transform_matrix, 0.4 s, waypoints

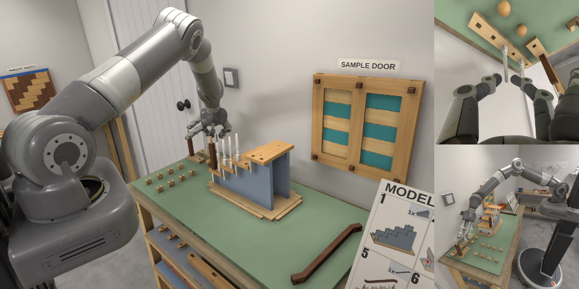R 663 525 156, 24 45 -86, -80 59 8, 17, tips 0 -22 176, 30 124 157, 0 19 178, -30 124 157. Base. Camera 93 -557 647, 43 81 -41, 86 -50 -11
matrix: -0.547 -0.802 0.241 0.663 -0.671 0.592 0.446 0.525 -0.501 0.082 -0.862 0.156; gripper: 0.017; thumb: 0.000 -0.022 0.176; index: 0.030 0.124 0.157; middle: 0.000 0.019 0.178; ring: -0.030 0.124 0.157
base: 0.000 0.000 0.000

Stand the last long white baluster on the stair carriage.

matrix: -0.549 -0.800 0.243 0.663 -0.670 0.595 0.443 0.525 -0.499 0.080 -0.863 0.152; gripper: 0.002; thumb: 0.000 -0.014 0.176; index: 0.030 0.125 0.157; middle: 0.000 0.011 0.178
